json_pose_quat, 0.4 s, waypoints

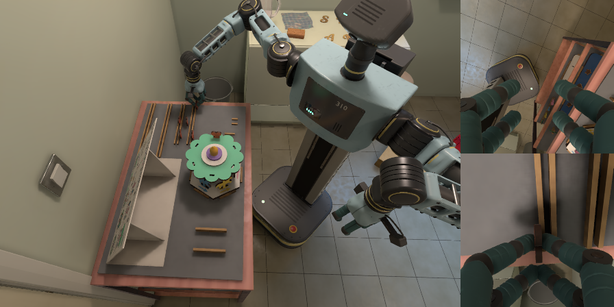R 237 -544 47, 0 0 -100, 64 -77 0, 0, tips 18 -7 129, 19 9 130, -19 5 130, -19 -5 130. L 360 249 307, 0 0 -100, 91 -41 0, 33, tips 19 25 131, 19 -25 131, -19 -25 131, -19 25 131. Base. Camera 717 186 936, -37 -39 -84, -72 69 0
{"right": {"position": [0.237, -0.544, 0.047], "rotation": [0.001, 0.940, 0.340, -0.001], "gripper": 0.000, "thumb": [0.018, -0.007, 0.129], "index": [0.019, 0.009, 0.130], "middle": [-0.019, 0.005, 0.130], "ring": [-0.019, -0.005, 0.130]}, "left": {"position": [0.360, 0.249, 0.307], "rotation": [0.001, -0.840, -0.543, -0.001], "gripper": 0.033, "thumb": [0.019, 0.025, 0.131], "index": [0.019, -0.025, 0.131], "middle": [-0.019, -0.025, 0.131], "ring": [-0.019, 0.025, 0.131]}, "base": [0.000, 0.000, 0.000]}

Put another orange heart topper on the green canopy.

{"right": {"position": [0.262, -0.511, 0.100], "rotation": [0.000, 0.950, 0.313, 0.010], "thumb": [0.018, 0.015, 0.116], "index": [0.019, -0.026, 0.106], "middle": [-0.019, -0.028, 0.105], "ring": [-0.019, 0.028, 0.104]}, "left": {"position": [0.359, 0.249, 0.307], "thumb": [0.019, 0.024, 0.131], "ring": [-0.019, 0.024, 0.130]}}
